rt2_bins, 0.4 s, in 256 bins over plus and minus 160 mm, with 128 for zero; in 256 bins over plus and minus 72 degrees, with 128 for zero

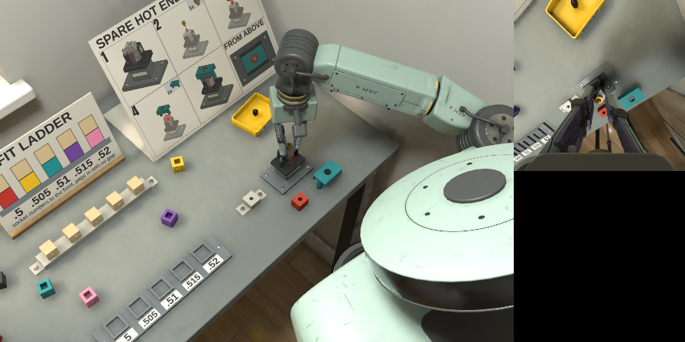R 607 -118 914, 0 0 -100, -44 -90 0, 19. Base. Camera 8 360 1919, 47 -31 -82, -55 -83 0

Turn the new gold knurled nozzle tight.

0 129 128 128 128 128 194 255 128 128 128
